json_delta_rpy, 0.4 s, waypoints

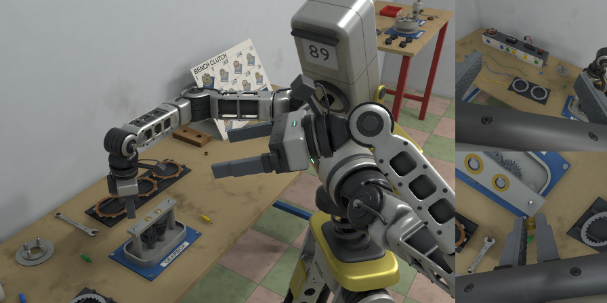R 533 -116 174, 0 0 -100, -8 100 0, 12. L 344 260 570, 90 -31 -29, -36 -93 -11, 110. Base. Camera 453 856 956, -15 -83 -54, -98 18 -1

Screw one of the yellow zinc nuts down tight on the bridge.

{"right": {"position": {"x": -2.0, "y": 0.4, "z": -24.0}, "grip": 0.00}, "base": {"forward": 0.7, "left": 0.1, "turn_left": 0.0}}
